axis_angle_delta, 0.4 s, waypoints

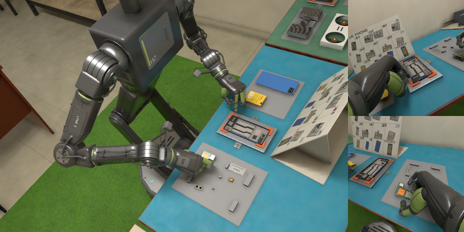R 354 -188 30, -2 60 -80, 100 4 0, 33, tips 15 14 109, 16 80 110, 6 43 74, -10 40 66, -21 39 60. L 363 52 50, 32 -37 -87, -92 9 -37, 0, tips 21 -44 80, 17 -48 125, 6 -44 74, -10 -40 66, -22 -39 59. Base. Camera 750 -620 1010, -47 43 -77, 81 56 -18

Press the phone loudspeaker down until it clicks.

right position: 0.1 0.2 0.0; rotation: -0.60 0.47 0.65 0.4; gripper: 3.3; thumb: 0.0 0.0 0.0; index: 0.0 0.0 -0.1; middle: 0.0 0.0 0.0; ring: 0.0 0.0 -0.1; little: 0.0 0.1 -0.1
left position: 0.1 0.2 -0.1; thumb: 0.0 0.0 0.0; index: 0.0 -0.1 0.0; middle: 0.0 0.0 0.0; ring: 0.0 0.0 0.0; little: 0.0 0.0 0.1
base: 0.0 0.0 0.0
